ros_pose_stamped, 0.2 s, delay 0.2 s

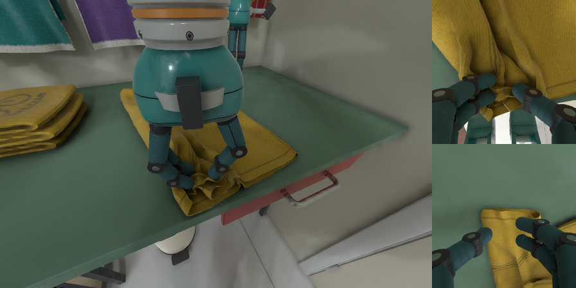R 614 -183 930, 6 0 -100, -97 22 -5, 27, tips 0 -22 146, 12 21 147, -12 21 147. L 314 -33 881, 0 0 -100, -13 -99 0, 19, tips 0 19 146, 12 -17 146, -12 -18 146. Base. Head -15 42. Camera 189 -22 1044, 72 -19 -67, -26 -97 0
right_pose: {position: {x: 0.6142, y: -0.1835, z: 0.9304}, orientation: {x: -0.623, y: 0.781, z: -0.016, w: 0.023}}
right_gripper: {position: 0.0266}
right_thumb: {thumb_x: 0.0000, thumb_y: -0.0223, thumb_z: 0.1456}
right_index: {index_x: 0.0115, index_y: 0.0214, index_z: 0.1465}
right_middle: {middle_x: -0.0115, middle_y: 0.0213, middle_z: 0.1467}
left_pose: {position: {x: 0.3136, y: -0.0334, z: 0.8814}, orientation: {x: 0.998, y: -0.065, z: -0.002, w: 0.001}}
left_gripper: {position: 0.0190}
left_thumb: {thumb_x: 0.0000, thumb_y: 0.0186, thumb_z: 0.1455}
left_index: {index_x: 0.0115, index_y: -0.0175, index_z: 0.1464}
left_middle: {middle_x: -0.0115, middle_y: -0.0176, middle_z: 0.1464}
base: {forward: 0.0000, left: 0.0000, turn_left: 0.000}
head: {pan: -0.262, tilt: 0.733}

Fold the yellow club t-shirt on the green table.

right_gripper: {position: 0.0270}
right_thumb: {thumb_x: 0.0000, thumb_y: -0.0226, thumb_z: 0.1457}
right_index: {index_x: 0.0115, index_y: 0.0217, index_z: 0.1470}
right_middle: {middle_x: -0.0115, middle_y: 0.0216, middle_z: 0.1472}
left_pose: {position: {x: 0.3137, y: -0.0332, z: 0.8811}, orientation: {x: 0.998, y: -0.065, z: -0.002, w: 0.001}}
left_gripper: {position: 0.0039}
left_thumb: {thumb_x: 0.0000, thumb_y: 0.0103, thumb_z: 0.1456}
left_index: {index_x: 0.0115, index_y: -0.0099, index_z: 0.1465}
left_middle: {middle_x: -0.0115, middle_y: -0.0097, middle_z: 0.1465}
base: {forward: -0.0001, left: 0.0001, turn_left: 0.000}
